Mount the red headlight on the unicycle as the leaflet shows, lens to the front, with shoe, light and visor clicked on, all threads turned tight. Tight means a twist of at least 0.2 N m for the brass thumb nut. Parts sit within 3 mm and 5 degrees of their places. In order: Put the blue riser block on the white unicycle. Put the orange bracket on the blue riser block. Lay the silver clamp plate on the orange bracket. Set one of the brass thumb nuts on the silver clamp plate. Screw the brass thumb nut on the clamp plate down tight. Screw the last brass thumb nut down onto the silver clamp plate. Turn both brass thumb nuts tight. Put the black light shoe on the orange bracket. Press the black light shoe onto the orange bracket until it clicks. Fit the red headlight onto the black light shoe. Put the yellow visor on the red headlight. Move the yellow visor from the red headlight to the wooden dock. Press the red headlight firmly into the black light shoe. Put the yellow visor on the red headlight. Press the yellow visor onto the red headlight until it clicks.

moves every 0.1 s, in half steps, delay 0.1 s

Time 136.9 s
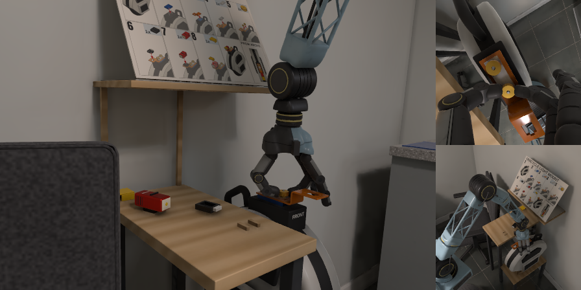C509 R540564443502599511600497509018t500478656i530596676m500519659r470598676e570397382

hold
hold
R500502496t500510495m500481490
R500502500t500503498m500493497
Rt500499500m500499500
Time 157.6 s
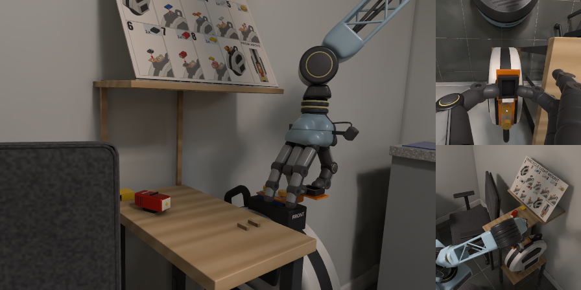C509 R551557428499600491420494440028t500473656i530594676m500525659r470595676e633407418

R500530500t500520492m500466481
R500534498
R498538498
R498538498t500518495m500466484
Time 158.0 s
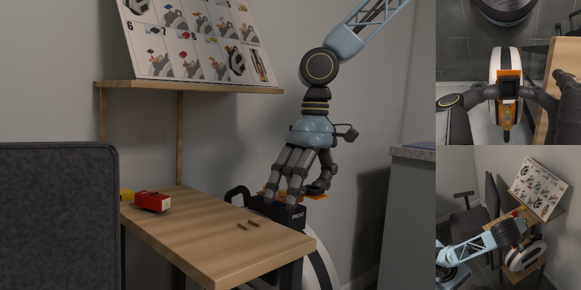C509 R551558428499600492420494440028t500474653i530594676m500526657r470595676e632407418

hold
R500524498
R500514498
R500504498
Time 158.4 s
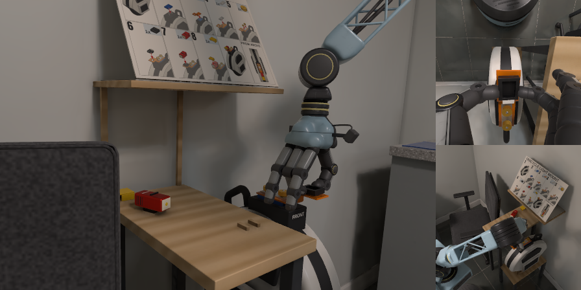C509 R551558428499600492421494440028t500474652i530594676m500525657r470595676e632407418

R500496498
hold
Rt500520492m500466481
R500502500
hold
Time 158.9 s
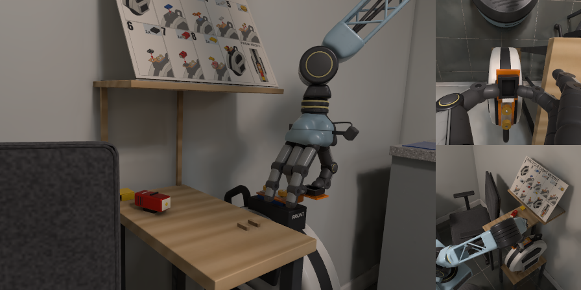C509 R551557428499600491421493439028t500473656i530594676m500525659r470595676e633407417

hold
R498498500
R498496500
R500496500e506502502
Re506502502
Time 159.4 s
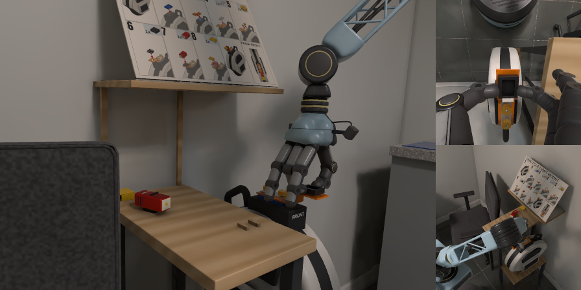C509 R551556428499600491421493439029t500473657i530594676m500524659r470595676e633407417

hold
hold
R498492500
R496484502
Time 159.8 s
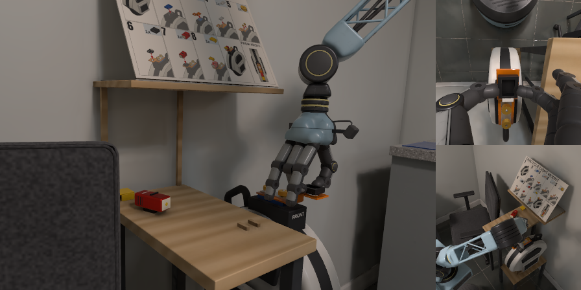C509 R551556428499600491421493439029t500473657i530594676m500524659r470595676e634407417

R491484511502500502500
R485490519t500521489m500467481
R480494523502500502500
R483496519502500502500
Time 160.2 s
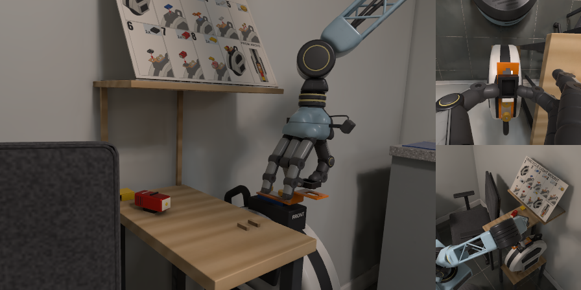C509 R549553431498600491421493439029t500473657i530594676m500524659r470595676e634406417

R489498511502500502500
hold
hold
hold
R511504489
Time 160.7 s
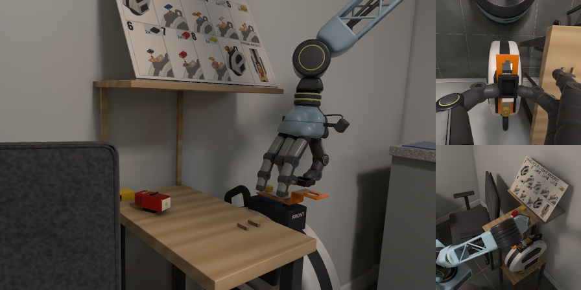C509 R547553433497600492421493439029t500473657i530594676m500525659r470595676e633407417

R520510477502502502500
R522510473e509490493
R519510481
R511512491
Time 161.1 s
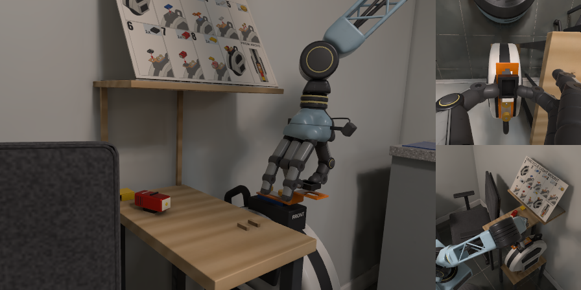C509 R550554429496600493420493440029t500473657i530594676m500525659r470595676e634405416

R504512496
hold
R498504500
hold
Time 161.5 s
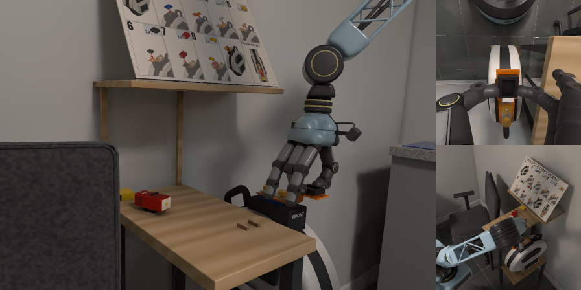C509 R551556428496600493420492440029t500473657i530594676m500525659r470595676e635405416

R500500496
R502500498
hold
R500506502
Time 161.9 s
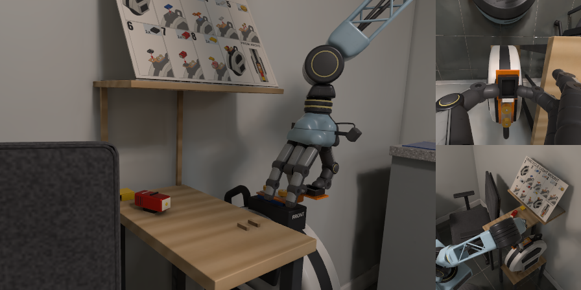C509 R551557428496600493420492440029t500473657i530594676m500525659r470595676e634405416

R500510500m500467482
R500514500
R500520500
R500524500
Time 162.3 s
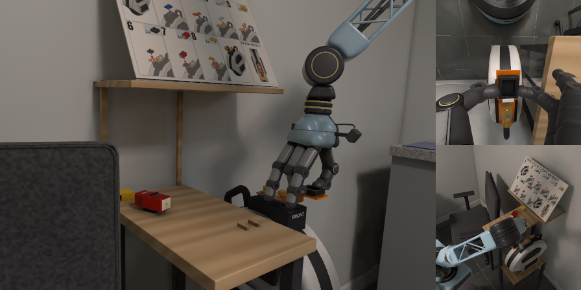C509 R551557428496600493420493440028t500473655i530594676m500525659r470595676e634405417

R500528500t500519493m500466481
R500528500
hold
R500520500
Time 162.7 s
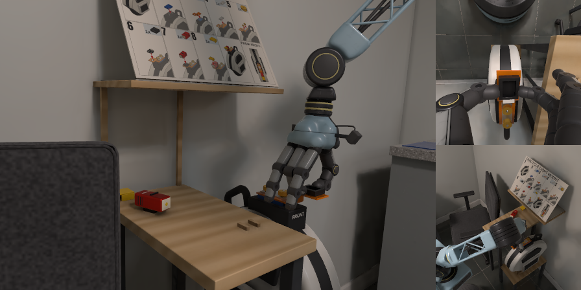C509 R551558428495600494420493440028t500474653i530594676m500526658r470595676e633405417

R500512500
R500506498
R500500498
hold
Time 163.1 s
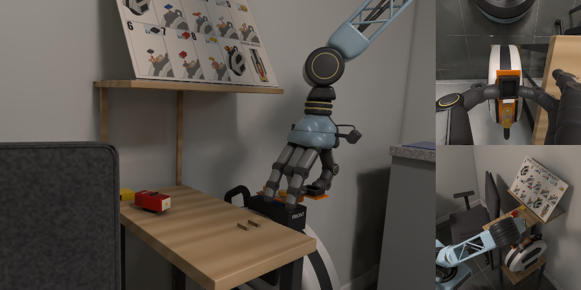C509 R551557428496600494420493440028t500474654i530594676m500525658r470595676e633405416

R500502500
hold
R500504500
Rt500515494m500473487
R500502500t500505498m500490497
R500500500t500499500m500499500
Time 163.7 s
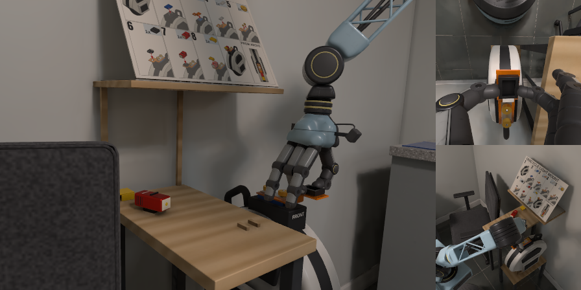C509 R551557428496600493420493440029t500473656i530594676m500525659r470595676e634405416

R502500500m500499500
Rm500500499
R500500500t500500499
Rt500497500i500502499m500502500r500502499
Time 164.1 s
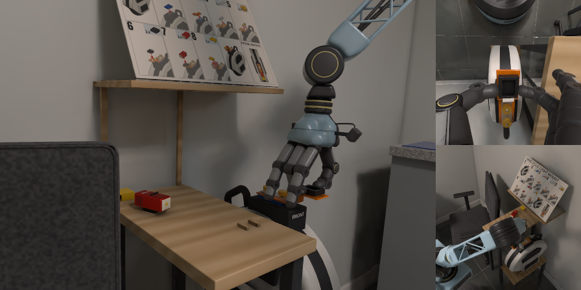C509 R551557428496600493420492440033t500471656i530594676m500527660r470595676e634405416

R500492500t500492502i500511494m500506500r500511494
R500484500t500488507i500517491m500511504r500517491
R500472500t500487512i500521487m500512509r500517490
R500466498t500488515i500517489m500509512r500516489e515486485
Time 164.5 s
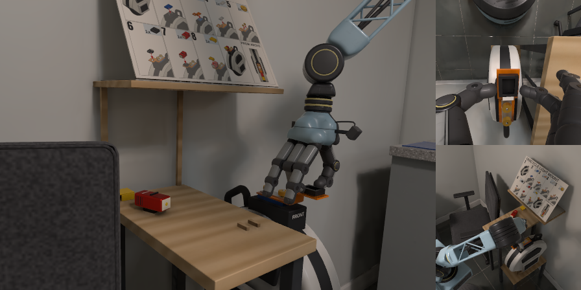C509 R551555428496600493420492440045t500465658i530604671m500533661r470605671e635404415

R498466498t500489513i500512491m500506512r500513490e513486485
R494470494500500498500t500494508i500507494m500506509r500510492e503486486
R485482487502500496500e485488489
R477492478504500496500i500503498
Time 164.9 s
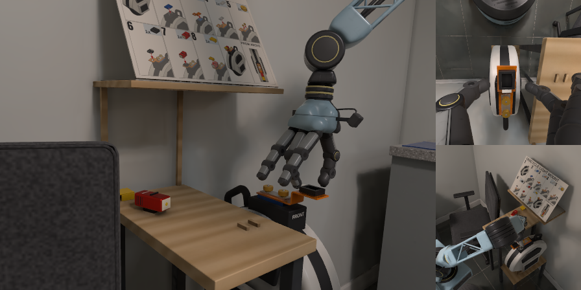C509 R551548428496600493420493440072t500450675i530622659m500545676r470622659e637401412

R470500472504500494500t500501500
R466500468504500494500
R468502470504500494500
R478502476
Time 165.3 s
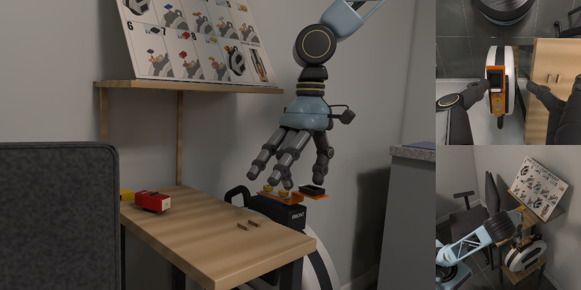C509 R545548422500600496420497440075t500449676i530625657m500548678r470624657e629399410

R487500487502500498500
hold
hold
hold
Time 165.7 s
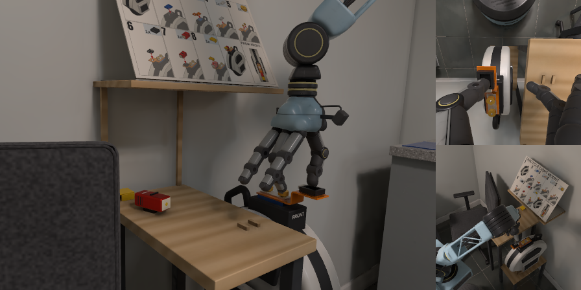C509 R542548419502600498420500440074t500450676i530625657m500548678r470624657e623398409

R502508500
R502516500
R502520500498500500500
R502516500498500502500
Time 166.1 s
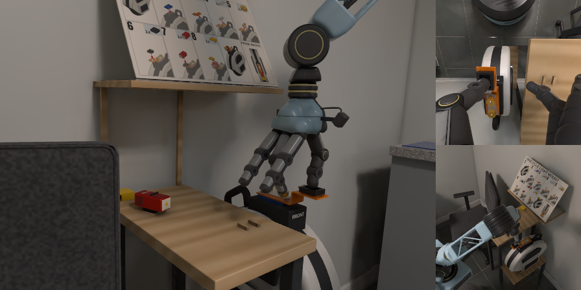C509 R542549419501600498420500440074t500450676i530625657m500548678r470624657e623398409

R502516500498500504500
R500520500496500506500
R500526500494500506500
R500532500493500508500
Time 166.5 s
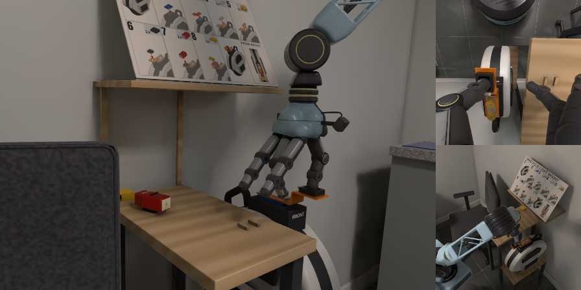C509 R543551419501600498420499440074t500450675i530625657m500547678r470624657e623399410

R500538500491500509500
R500542500489500511500t500500502e531540540
Re535542542
Rt500500503
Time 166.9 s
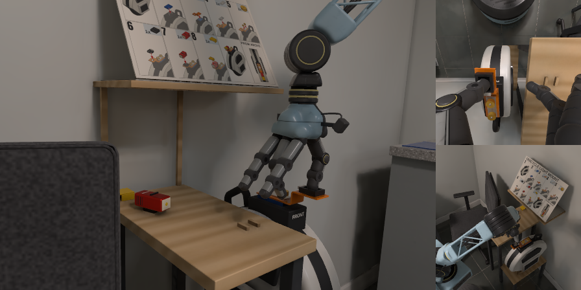C509 R543551420501600499420500440074t500450674i530625657m500547678r470624657e622399410

hold
R502540500485498513500t500500504
R502540500
hold
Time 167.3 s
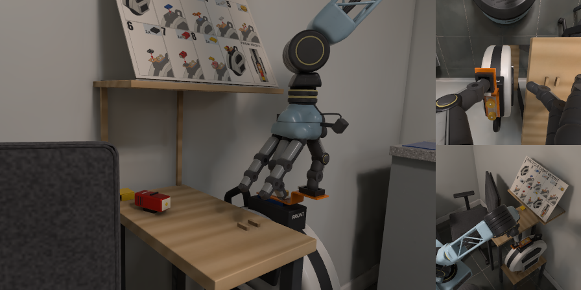C509 R543551420502600499420501441074t500450674i530625657m500547678r470624657e622400410

R500540500
R500534500487498511500
R500526500489498509500t500499503
R500516498491498507500t500499503
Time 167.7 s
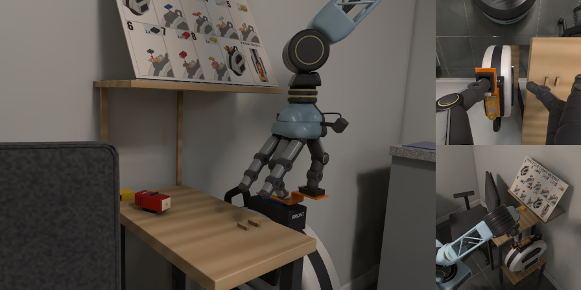C509 R543551420502600500420502441073t500451676i530625657m500547678r470624657e621399410

R500506498492498505500
R502498500494498504500
R502492500t500499501
R500492500t500499500
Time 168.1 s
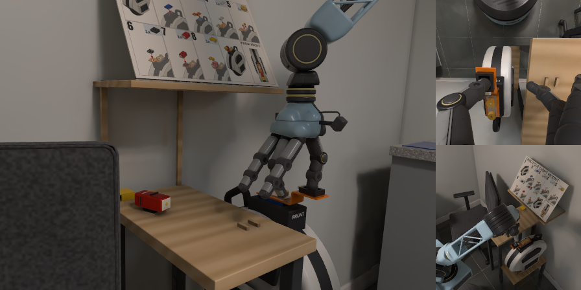C509 R543551419503600499420502440074t500450678i530625657m500547678r470624657e621399409

R500496500t500500498
R500500500
Rt500500498
R500496500
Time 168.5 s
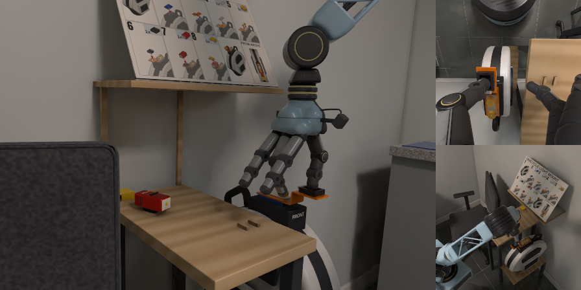C509 R543549419502600498420500440074t500450677i530625657m500547678r470624657e623399410

R500480500
R498460500500504500500t500502499m500497498
R484456501498522498500t500505493m500494492
R470466502494544496500t500508488m500491487
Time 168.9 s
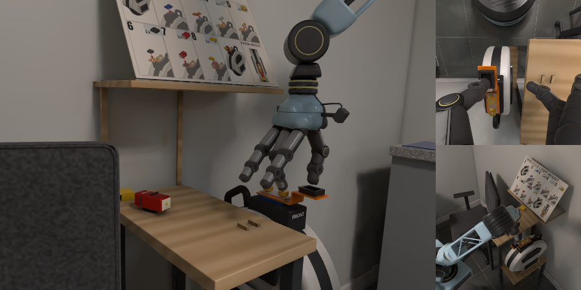C509 R542545419501600497420500440073t500451676i530625657m500547677r470624657e625397408

R450484503490566495500t500510485m500491486e464506502
R438496502488578497500m500496492e453514509
R428508501488582499500t500502496m500497495e447520511
R424514501488582499500e445520508
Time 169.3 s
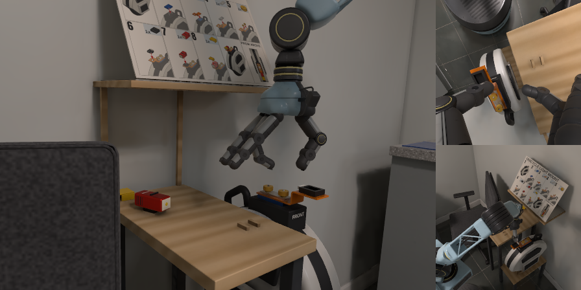C509 R533541420502600491402500479050t500462662i530625657m500535662r470624657e619397407

R422514499490582501500t500499500e449520507
R422516499490582505500t500501498e454516503
R422518499489582507500t500500502m500497499e454512499
R422518501489582509500t500503501i500497503m500493498r500495504e454508493
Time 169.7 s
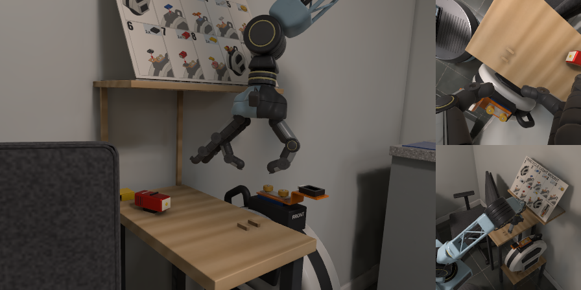C509 R517544420494599484407500537048t500462659i530625657m500534660r470624657e607401408

R420518501491582509500t500501500i500499500m500499500r500501499e453504487
R420518501493582510500t500501498i500500499m500503501
R418516499495582512500i500502498
R420516497497580514500r500501499
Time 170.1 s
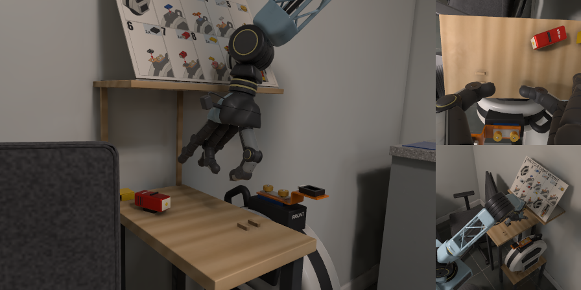C509 R501548420480597485443501582044t500464659i530623658m500531659r470624658e597402406

R428512497499572512500t500500499
R438510498501562512500
R444506498501556510500
R448506499501554510500e438492442
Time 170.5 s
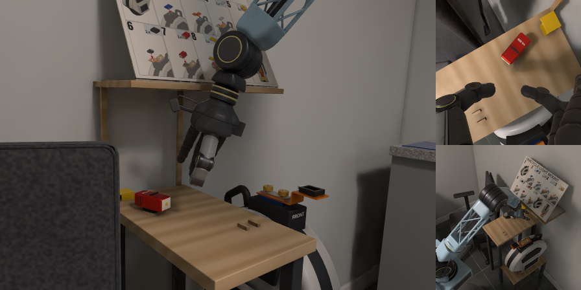C509 R485550420468595497492501600046t500464658i530625657m500533660r470625657e582400396

R450504499503550508500e440494442
R452504497503548508500e436496436
R452502497504546506500e433498425
R454502497504544506500e431502419
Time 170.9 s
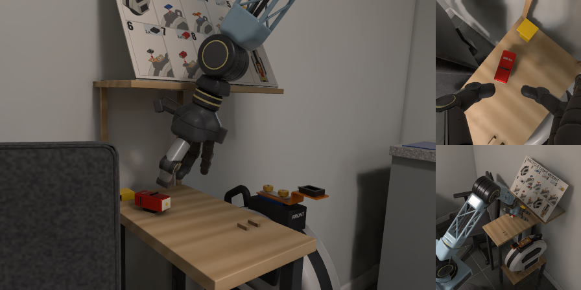C509 R475552420464593510529501596046t500464658i530625657m500533660r470625657e570399385

R464500498506532504500e446502432
R484498499504516502500e471500460
Re489498483
R502500502
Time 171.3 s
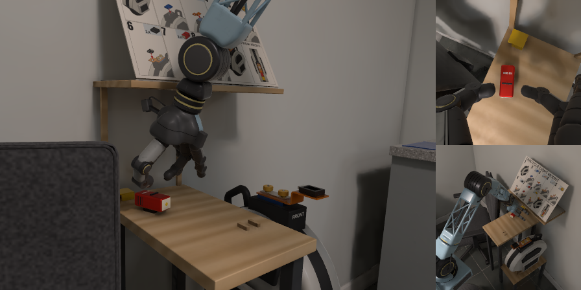C509 R467552420465591520550500587046t500464658i530625657m500533660r470625657e560400373

hold
R496510498
R492524499502502500500
R488534501
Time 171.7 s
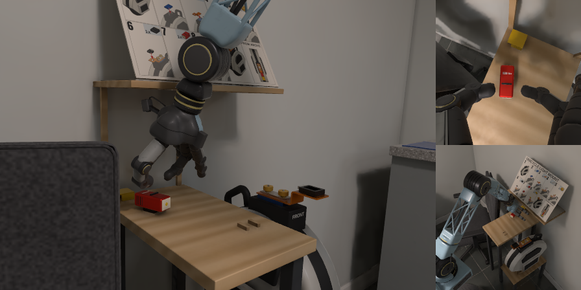C509 R467552420465591520550500587046t500464658i530625657m500533660r470625657e559400373

R488534501
R490528505
R492526505
R492520503
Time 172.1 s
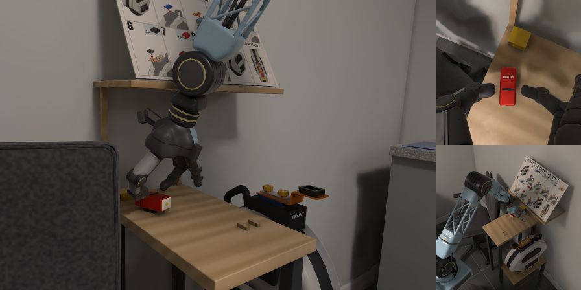C509 R465559421465591521551499586046t500464658i530625657m500533660r470625657e553405372

R496510502
hold
R502500500
Rt500502500m500497500
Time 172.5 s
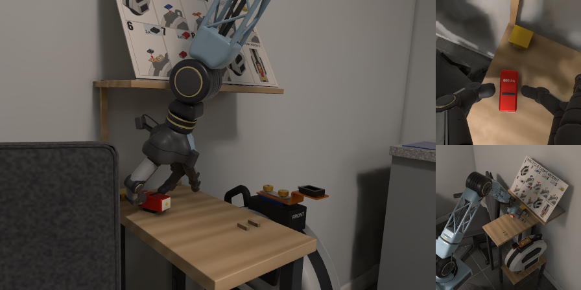C509 R464562421465591521551499586046t500464658i530625657m500533660r470625657e552407373

Rt500506500m500493500
Rt500509500m500490500
Rt500511500m500489500
Rt500506500m500495500
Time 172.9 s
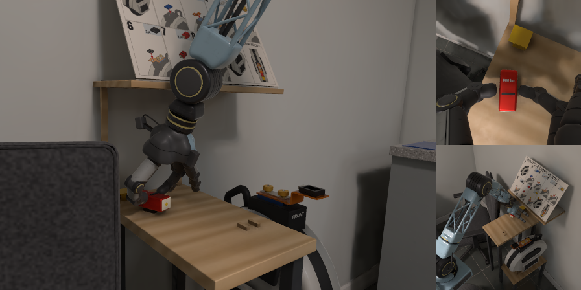C509 R464562421465591521551499586035t500469658i530625657m500527660r470625657e552407373

Rt500500499i500499501m500496498r500499501
Rt500504496i500494505m500487493r500494505
Rt500510494i500493506m500479488r500493506
Rt500513493i500492506m500478488r500492506
